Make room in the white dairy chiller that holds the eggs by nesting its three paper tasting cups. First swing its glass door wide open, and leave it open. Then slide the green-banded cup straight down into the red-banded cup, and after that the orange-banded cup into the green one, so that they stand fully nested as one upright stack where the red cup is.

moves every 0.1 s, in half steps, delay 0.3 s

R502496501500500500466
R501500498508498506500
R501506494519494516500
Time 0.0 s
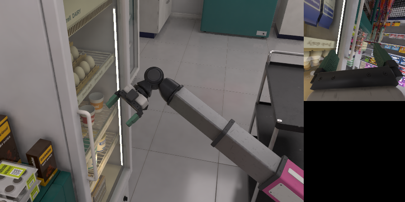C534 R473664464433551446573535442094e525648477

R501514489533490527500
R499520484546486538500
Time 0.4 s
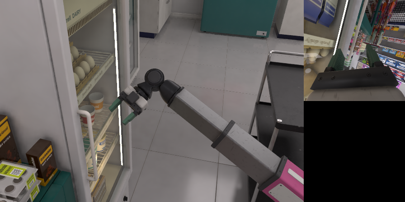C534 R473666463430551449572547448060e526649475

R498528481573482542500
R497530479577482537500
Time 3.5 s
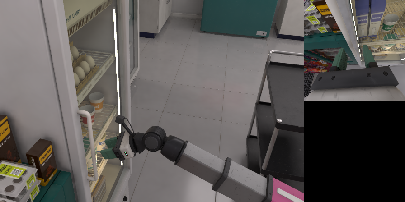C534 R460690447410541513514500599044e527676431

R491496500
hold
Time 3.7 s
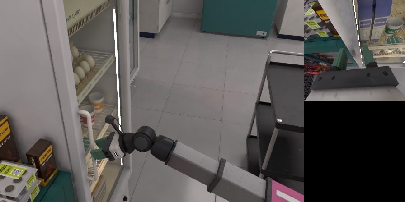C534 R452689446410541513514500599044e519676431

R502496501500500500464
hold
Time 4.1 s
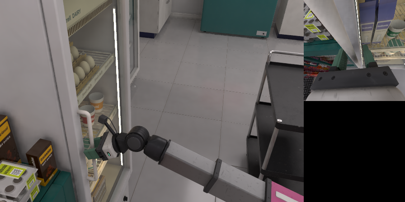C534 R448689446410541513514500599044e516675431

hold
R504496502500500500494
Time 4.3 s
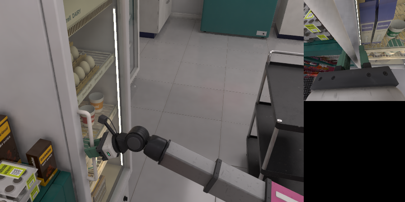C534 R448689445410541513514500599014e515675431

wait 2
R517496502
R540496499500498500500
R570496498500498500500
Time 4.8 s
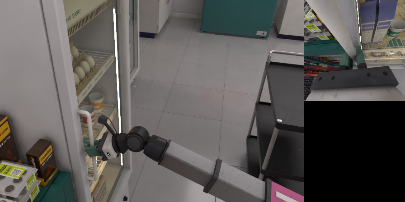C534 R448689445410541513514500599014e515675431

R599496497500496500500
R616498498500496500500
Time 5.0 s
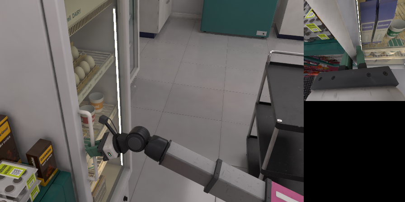C534 R449689445410541512514500599014e516675431

R616498503500498500500
R611498509500498500500
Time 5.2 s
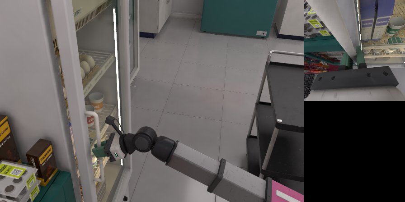C534 R454689444409541511512500599014e522676430

R611498514500496500500
R611498518500496500500
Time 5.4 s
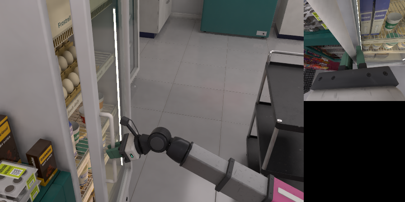C534 R470689443409541509510500600014e534676430

R611498523500498500500
R609498528500498500500
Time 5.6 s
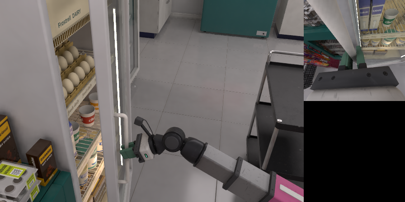C534 R482689443409541507508500600014e545677430

R607498532500496500500
R606498538500498500500
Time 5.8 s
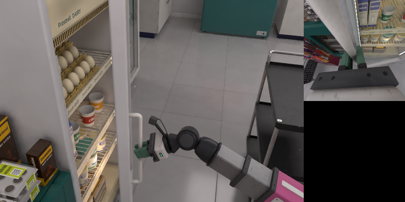C534 R494689444409541505506500600014e557677431

R604498542500498500500
R603498545500498500500
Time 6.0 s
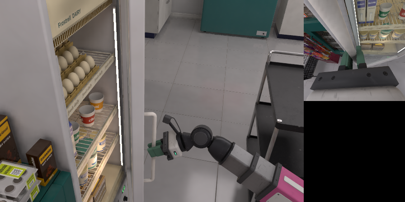C534 R506689447409541503504500600014e568678433

R600498551500498500500
R598498554500498500500
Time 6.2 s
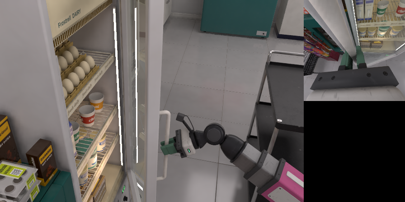C534 R514689449409541502502500600014e579678436

R594498559500498500500
R592498562500498500500
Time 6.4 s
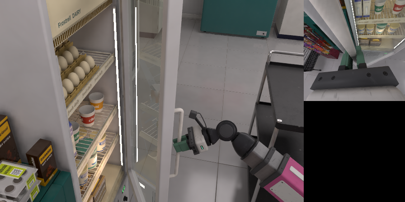C534 R529689454409541500500500600014e589678439

R589498565500498500500
R586498570500498500500
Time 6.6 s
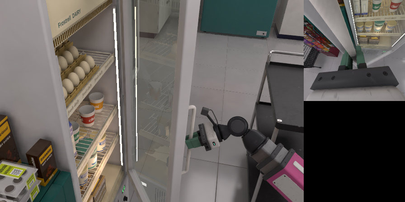C534 R537689458409541498498500600014e599679444

R582498573500498500500
R581498577501498498500
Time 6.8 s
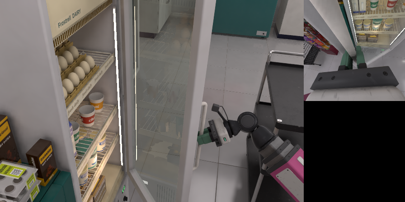C534 R550689465409541496496500600014e608679449

R577498579501498498500
R574498582500498500500
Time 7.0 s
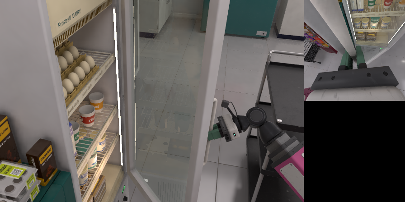C534 R560689472409541494494500600014e616679455

R570498585500498500500
R566498588500498500500
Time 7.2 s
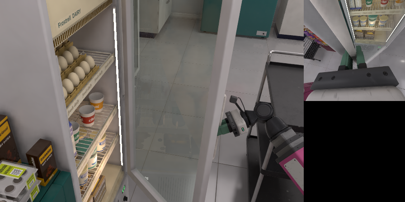C534 R569689479409541493492500600014e624679462

R565498591500496500500
R560498596501496498500
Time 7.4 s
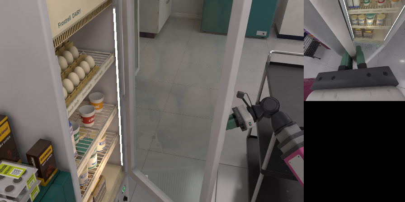C534 R578689488409541491490500600014e631679469

R558498597501498498500
R552498599500498500500
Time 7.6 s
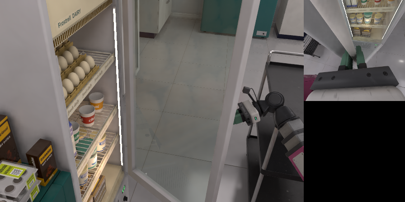C534 R586689496409541490489500599014e637679478

R547498600500496500500
R545498604
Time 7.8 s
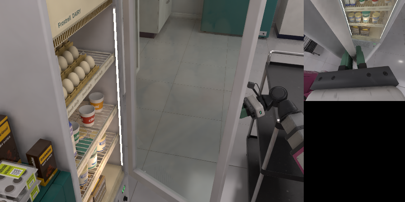C534 R593689506410541487486500599014e643678488

R541498604500498500500
R535498606500496500500
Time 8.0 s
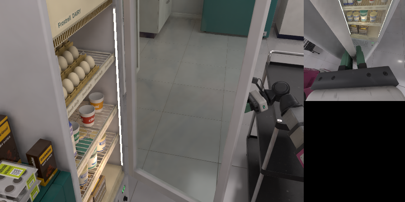C534 R599689516410541486484500599014e648678498

R533498607501496498500
R529498610501496498500
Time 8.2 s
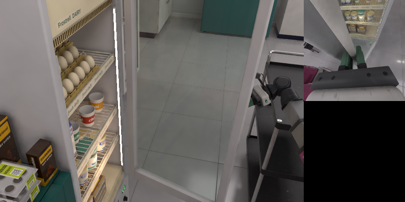C534 R604689524410541485484500599014e652677508

R525498610500496500500
R519498612
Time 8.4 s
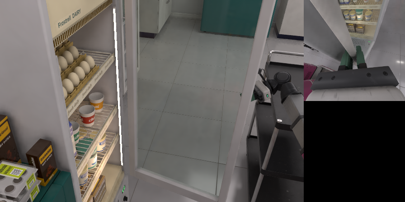C534 R609689538410541483481500598014e656677520

R516498610500498500500
R511496610500496500500
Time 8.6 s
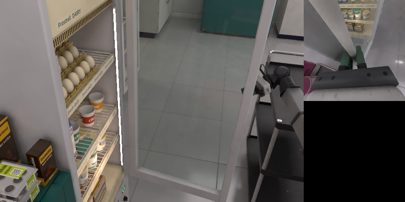C534 R613689549411541481479500598014e659676532

R507496610500496500500
R504496597500498500500
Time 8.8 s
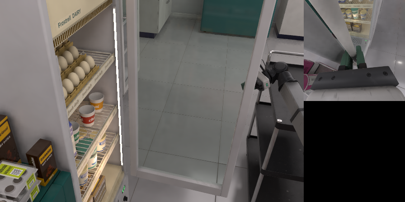C534 R615689561411541480478500598014e661676544

R501496576500498500500
R501496549
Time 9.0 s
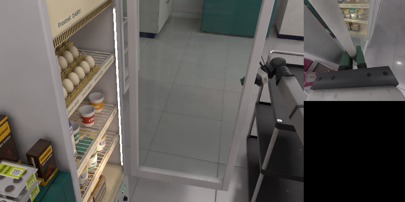C534 R617689573411541478476500597014e662675556

R499496524
R501496507500500500500
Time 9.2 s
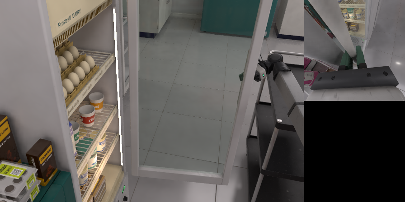C534 R618689583412541477475500597014e663675568

hold
hold
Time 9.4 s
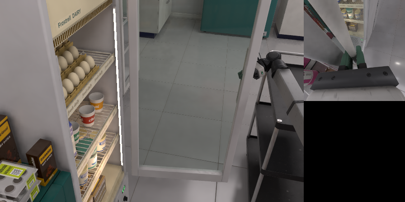C534 R618689587412541476474500597014e663675574

R500496500500500500516
hold
hold
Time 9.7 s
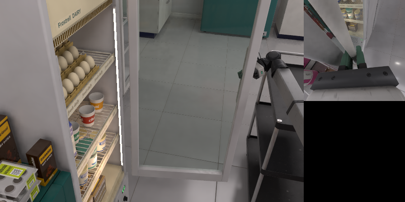C534 R618689587412541476474500597014e663675575

hold
R514498502
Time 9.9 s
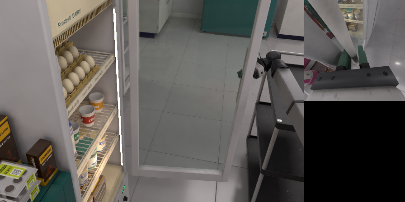C534 R618689587412541476474500597030e663675575

R536498508
R560498514
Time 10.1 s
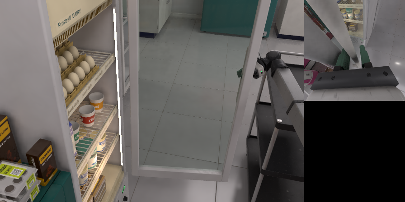C534 R617689587412541476474500597030e662675575

R579498511500502500500
R582500491500506500500
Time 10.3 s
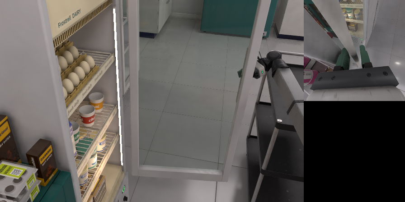C534 R620689588412541476474500597030e663675575

R573500455500510500500
R547502421500514500500
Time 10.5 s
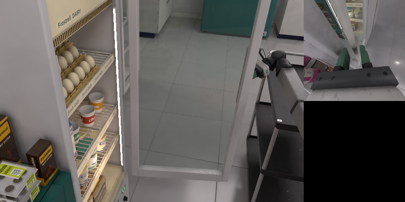C534 R627689589412541476474500597030e669675576

R515504396500516500500
R489506386500516500500
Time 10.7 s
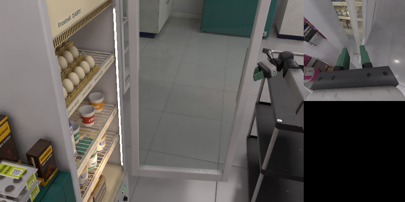C534 R636689587411541479477500597030e677675575

R472508384500514500500
R453510391500514500540
